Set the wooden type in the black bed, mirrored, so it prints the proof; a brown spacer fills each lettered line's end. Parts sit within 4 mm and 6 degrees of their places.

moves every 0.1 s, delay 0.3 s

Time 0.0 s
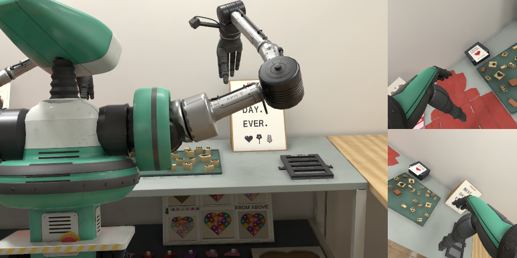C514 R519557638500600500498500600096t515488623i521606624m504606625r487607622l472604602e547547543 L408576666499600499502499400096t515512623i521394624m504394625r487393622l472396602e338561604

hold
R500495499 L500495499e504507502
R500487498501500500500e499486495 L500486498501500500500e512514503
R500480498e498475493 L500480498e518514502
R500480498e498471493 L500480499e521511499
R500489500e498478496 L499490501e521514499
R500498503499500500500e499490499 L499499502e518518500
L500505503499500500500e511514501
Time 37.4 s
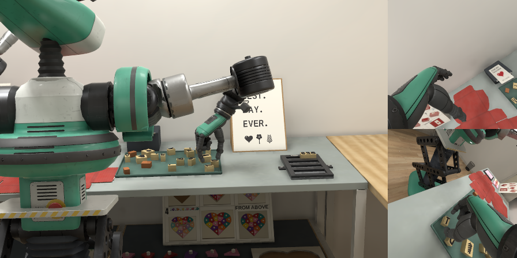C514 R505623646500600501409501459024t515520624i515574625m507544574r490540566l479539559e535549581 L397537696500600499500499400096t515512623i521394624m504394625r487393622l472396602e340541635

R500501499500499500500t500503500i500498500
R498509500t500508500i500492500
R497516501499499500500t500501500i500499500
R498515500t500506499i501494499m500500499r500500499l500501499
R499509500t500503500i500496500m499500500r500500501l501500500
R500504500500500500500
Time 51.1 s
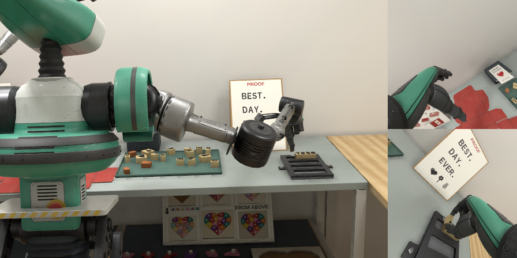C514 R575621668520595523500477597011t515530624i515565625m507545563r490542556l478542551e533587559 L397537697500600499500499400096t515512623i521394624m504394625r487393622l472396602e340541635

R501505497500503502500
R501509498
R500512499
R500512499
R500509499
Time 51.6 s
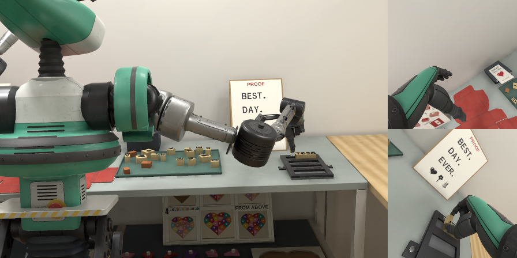C514 R575622668519595523502476597011t515530624i515565625m507545563r490542556l478542551e532587558 L397537697500600499500499400096t515512623i521394624m504394625r487393622l472396602e340541635

R500505497
R500502494499500500500
R500501497493500500500
R500501502487500500500
R500501504484500500500
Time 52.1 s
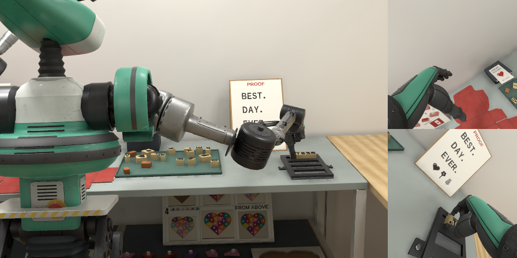C514 R575628667519596523503476597011t515530624i515565625m507545563r490542556l478542551e532589558 L397537697500600499500499400096t515512623i521394624m504394625r487393622l472396602e340541635

R501501504484500500500
R503500503489500500500
R505499501
R504500500500500501500
R504500500
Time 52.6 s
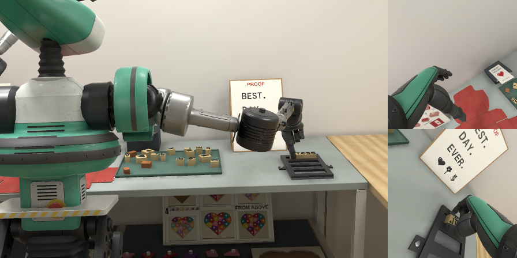C514 R575629667519598503502497600010t515531624i515567625m507545563r490542556l478542551e536578565 L397537697500600499500499400096t515512623i521394624m504394625r487393622l472396602e340541635

R502499501500500501500
hold
R500500500
hold
Rt501507498i502491498
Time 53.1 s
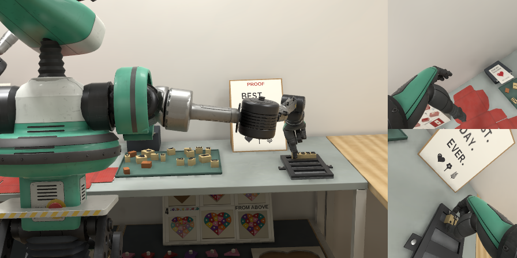C514 R577629668517598499502500600010t515531624i515566625m507545563r490542556l478542551e536573568 L397537696500600499500499400096t515512623i521394624m504394625r487393622l472396602e340541635

Rt500502499i500497499
Rt500499500i500501500
Rt500499500i500502500
Rt500499500i500502500
R500498500t500498500i500502500
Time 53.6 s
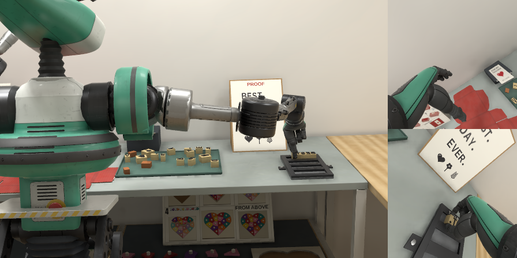C514 R577629668517598499502501600011t515530624i515566625m507545563r490542556l478542551e536573568 L397537697500600499500499400096t515512623i521394624m504394625r487393622l472396602e340541635

R500497500t500493500i500505500m500500502r500499501l500499501
R499492500t500493500m500499506r500497503l500500503
R497487499t500494500r500499506l500499504
R490480499500496500500m500500506r500499505
R482476499500490499500m500500506l501497504
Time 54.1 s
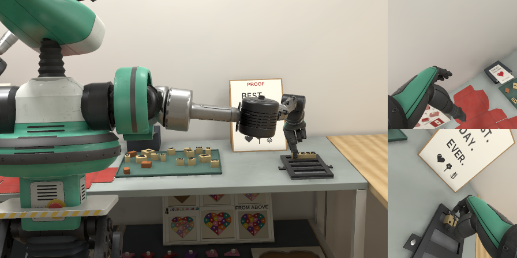C514 R577629668517598499502501600017t514526624i515571625m507545563r490542556l478542551e536573568 L397537697500600499500499400096t515512623i521394624m504394625r487393622l472396602e340541635

R472483499500483497500r500500502l501498503
R462493499500476496500r500500502l501499503e497512490
R454499500501470495500r500500502e497512491
R449501500501466495500r500500502l500500502e497511493
R448501501502464495500m500500501l500500501e497510496
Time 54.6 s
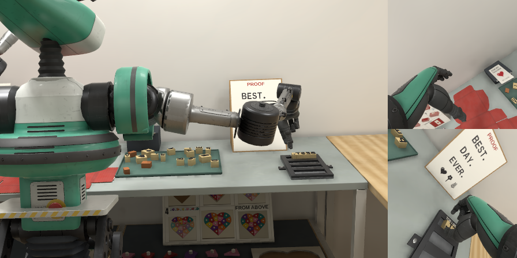C514 R570619668520598502488500599024t514520624i515574625m507544573r490540563l479539557e536577566 L397537697500600499500499400096t515512623i521394624m504394625r487393622l472396602e340541635

R448501501503464496500e498506499
R448500502504464496500e500501502
R448500503504464497500
R449501505505464498500
R451500506505465498500
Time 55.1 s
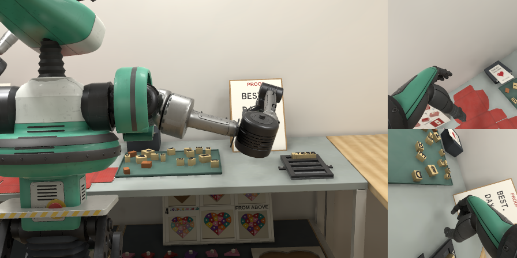C514 R544619668523595519434501575024t514520624i515574625m507543574r490540566l479539559e534582562 L397537697500600499500499400096t515512623i521394624m504394625r487393622l472396602e340541635

R457501505504469499500
R464500505504474500500
R469500505504477500500e503479517
R473501505504479500500e500494517
R475500505504480501500e495517518
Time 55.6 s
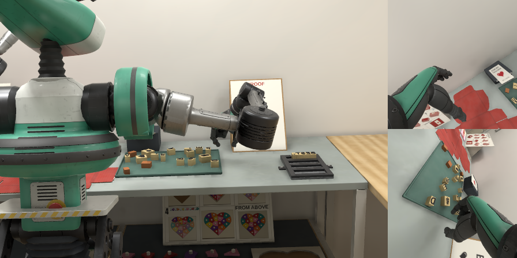C514 R518619671510592538402501522024t514520624i515574625m507543574r490540566l479539559e536578568 L397537697500600499500499400096t515512623i521394624m504394625r487393622l472396602e340541635

R475501506503481502500
R472500507503480501500
R463501509504475501500
R455501513504472502500
R451500515503474502500
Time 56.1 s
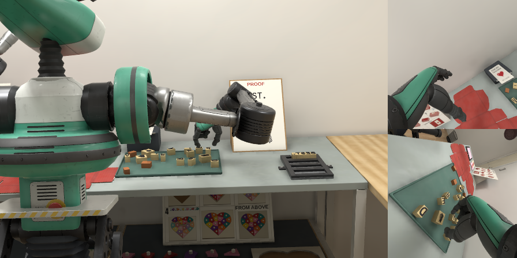C514 R502619674492589546402500483024t514520624i515574625m507543574r490540566l479539559e534580577 L397537696500600499500499400096t515512623i521394624m504394625r487393622l472396602e340541635

R450500516503479502500
R449500517502486501500
R449500518501492501500e477508531
R449499518
R450500519501499500500
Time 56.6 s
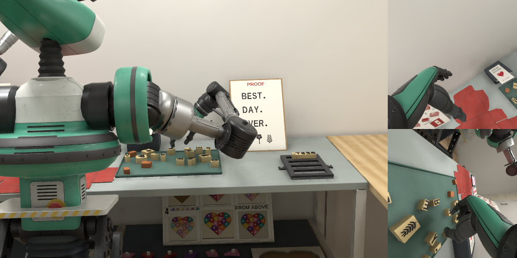C514 R480619679471585543417500444024t514520624i515574625m507543574r490540566l479539559e522594597 L397537697500600499500499400096t515512623i521394624m504394625r487393622l472396602e340541635

R453500519
R457501518
R465505515
R473509511
R483511507
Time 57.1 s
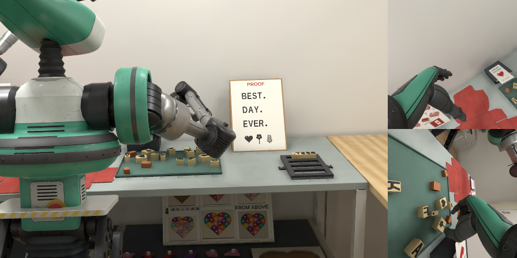C514 R450619689466584541424501435024t514520624i515574625m507543574r490540566l479539559e508597613 L397537697500600499500499400096t515512623i521394624m504394625r487393622l472396602e340541635

R491509504
R497505502
hold
R500500499
hold
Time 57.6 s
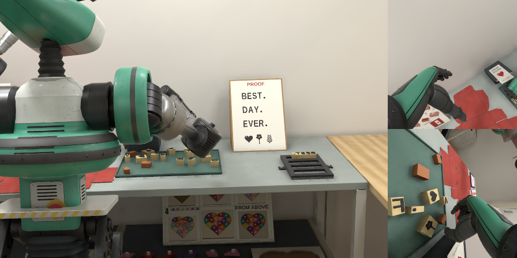C514 R437623695465584541424501435024t514520624i515574625m507543574r490540566l479539559e500599618 L397537697500600499500499400096t515512623i521394624m504394625r487393622l472396602e340541635

R500500500
R497503501499499500500
R494507502498498499500
R495511501498498499500
R498513500
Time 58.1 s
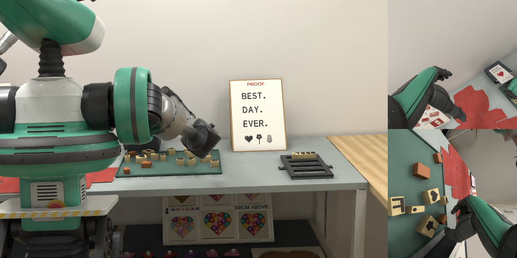C514 R437624695465584541424501435024t514520624i515574625m507543574r490540566l479539559e500599618 L397537697500600499500499400096t515512623i521394624m504394625r487393622l472396602e340541635

R500511499
R501507499
R500503500
R500502500
Ri501500501
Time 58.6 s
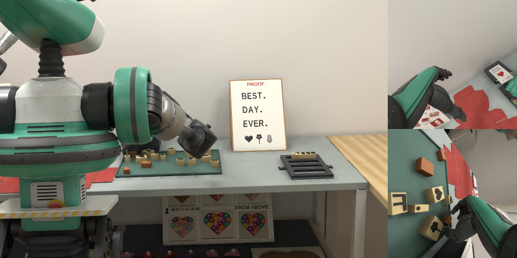C514 R435629695465585539425500433024t514520624i515574625m507543574r490540566l479539559e497600619 L397537697500600499500499400096t515512623i521394624m504394625r487393622l472396602e340541635

hold
R501499500
R504489499501502500500
R506479498502503500500
R504483498
R501493499501500500500
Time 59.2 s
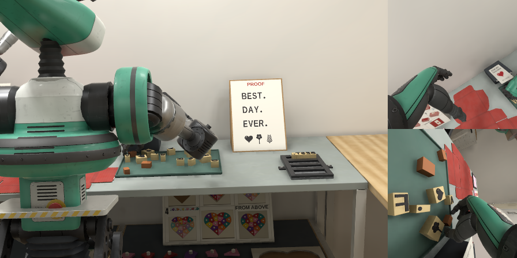C514 R435629695465585539425499433024t514520624i515574626m507543574r490540566l479539559e497600619 L397537696500600499500499400096t515512623i521394624m504394625r487393622l472396602e340541635

R500499500
hold
R499499500
R497499500499499500500
R495499501499498500500
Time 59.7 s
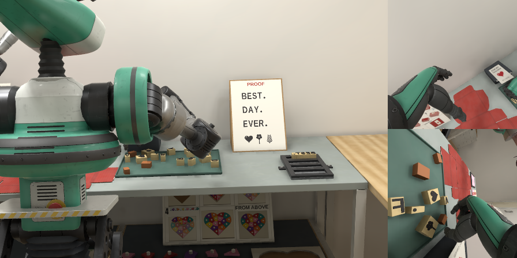C514 R437624695466584541424501435024t514520624i515574626m507543574r490540566l479539559e499599618 L397537696500600499500499400096t515512623i521394624m504394625r487393622l472396602e340541635

R495500501499498500500
R497501501
hold
hold
R500501499i500498499
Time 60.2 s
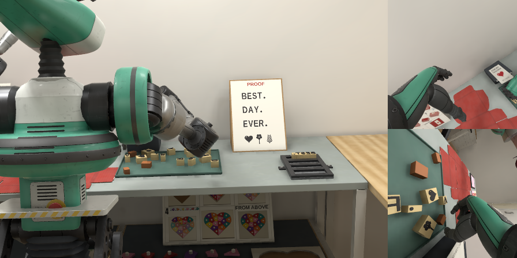C514 R436624695465585539425500434024t514520624i515574626m507543574r490540566l479539559e498599620 L397537697500600499500499400096t515512623i521394624m504394625r487393622l472396602e340541635

R500508500t501505500i500494499
R501515500499500499500t501510501
R500515500
R500510500500500500500t500504500i499497500
R500505499t500502500
